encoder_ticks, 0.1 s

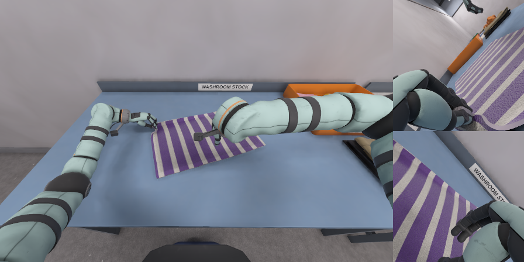R joints 98 53 -74 125 92 -108 130, 480 -67 937, 0 0 -100, 100 0 0, 32, tips 13 17 104, 18 61 105, 4 62 105. L joints 54 31 0 57 123 -100 -44, 628 199 842, 11 -49 -86, -20 84 -50, 0, tips 13 -35 105, 18 -42 105, 3 -40 106. Torso joints 177. Base. Head 0 36. Camera 192 0 1292, 67 0 -74, 0 -100 0
3159,2649,1206,3474,3091,819,3523,32,13,17,104,18,61,105,4,62,105,2661,2402,2051,2701,3452,906,1546,0,13,-35,105,18,-42,105,3,-40,106,177,0,0,2048,2048,2452

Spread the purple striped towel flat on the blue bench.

3160,2647,1205,3473,3092,818,3524,32,13,17,104,18,61,105,4,63,105,2662,2398,2050,2701,3446,913,1546,0,19,-73,80,14,-14,89,4,-27,97,177,-1,4,2047,2048,2451
